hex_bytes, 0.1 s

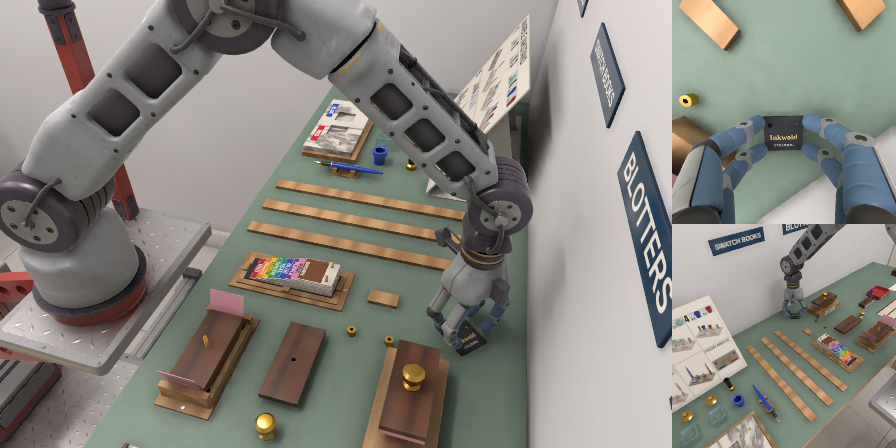R 199 622 491, 0 100 1, 87 -1 50, 41, tips 18 -28 147, 18 29 146, -18 28 146, -18 -28 146. Base. Camera 1498, 0 65 76, 100 0 0

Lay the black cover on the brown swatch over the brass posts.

8007FF827800800800AA0800800800800800800800800800800800800800800800
